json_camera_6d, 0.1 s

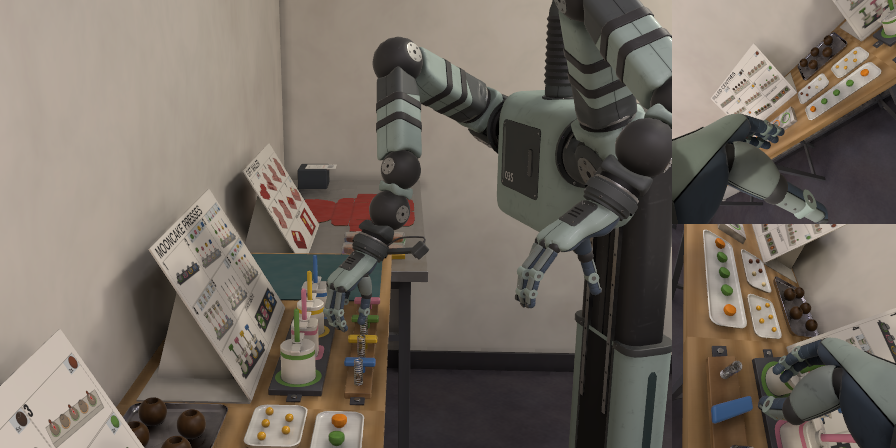R 26 165 1390, 4 97 24, -82 17 -54, 27, tips 13 20 105, 20 59 105, 6 60 105, -8 34 56. L 276 83 1012, 2 96 27, 97 -8 23, 81, tips 13 10 103, 18 -89 104, 3 -89 105, -11 -90 102. Base. Camera 625, -2 -96 -26
{"right": {"position": [0.026, 0.165, 1.390], "rotation": [0.566, 0.177, -0.805, -0.823, 0.165, -0.543], "gripper": 0.027, "thumb": [0.013, 0.020, 0.105], "index": [0.020, 0.059, 0.105], "middle": [0.006, 0.060, 0.105], "ring": [-0.008, 0.034, 0.056]}, "left": {"position": [0.276, 0.083, 1.012], "rotation": [-0.247, -0.254, 0.935, 0.969, -0.081, 0.234], "gripper": 0.081, "thumb": [0.013, 0.010, 0.103], "index": [0.018, -0.089, 0.104], "middle": [0.003, -0.089, 0.105], "ring": [-0.011, -0.090, 0.102]}, "base": [0.000, 0.000, 0.000]}

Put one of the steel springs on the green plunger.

{"right": {"position": [0.034, 0.191, 1.366], "rotation": [0.621, 0.186, -0.761, -0.783, 0.175, -0.597], "gripper": 0.028, "thumb": [0.013, 0.019, 0.105], "index": [0.020, 0.059, 0.105], "middle": [0.005, 0.060, 0.106], "ring": [-0.008, 0.034, 0.056]}, "left": {"position": [0.276, 0.083, 1.012], "rotation": [-0.247, -0.252, 0.936, 0.969, -0.081, 0.234], "gripper": 0.081, "thumb": [0.013, 0.010, 0.103], "index": [0.018, -0.089, 0.104], "middle": [0.003, -0.089, 0.105], "ring": [-0.011, -0.090, 0.102]}, "base": [0.000, 0.000, 0.000]}
